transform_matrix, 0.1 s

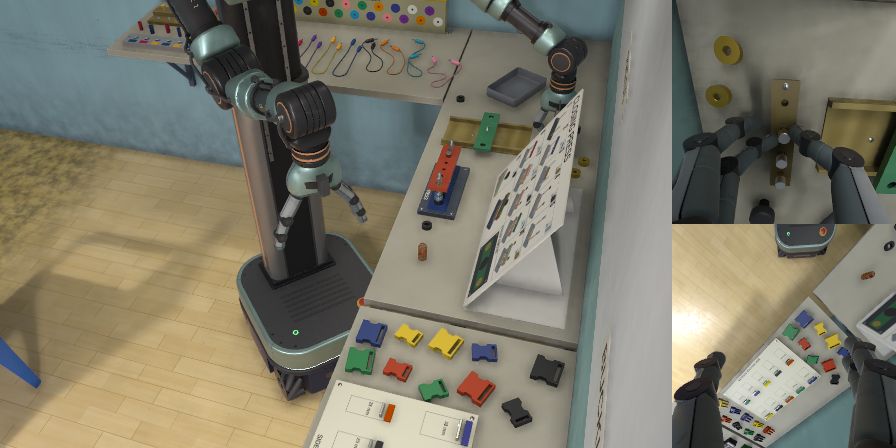R 619 -170 322, 0 0 -100, 0 100 0, 126, tips 0 -75 146, 12 74 147, -12 74 147. L 343 589 45, -1 0 -100, -71 -71 0, 19, tips 0 14 146, 12 -31 147, -12 -13 147. Base. Camera 1412 -460 1102, -68 27 -68, 44 90 -8
right matrix: -1.000 -0.001 -0.002 0.619 -0.001 1.000 -0.002 -0.170 0.002 -0.002 -1.000 0.322; gripper: 0.126; thumb: 0.000 -0.075 0.146; index: 0.012 0.074 0.147; middle: -0.012 0.074 0.147
left matrix: 0.708 -0.707 -0.006 0.343 -0.707 -0.708 0.000 0.589 -0.004 0.004 -1.000 0.045; gripper: 0.019; thumb: 0.000 0.014 0.146; index: 0.012 -0.031 0.147; middle: -0.012 -0.013 0.147
base: 0.000 0.000 0.000

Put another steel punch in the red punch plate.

right matrix: -1.000 -0.001 -0.003 0.619 -0.001 1.000 -0.002 -0.171 0.003 -0.002 -1.000 0.322
left gripper: 0.018; thumb: 0.000 0.012 0.146; index: 0.012 -0.033 0.147; middle: -0.012 -0.011 0.146
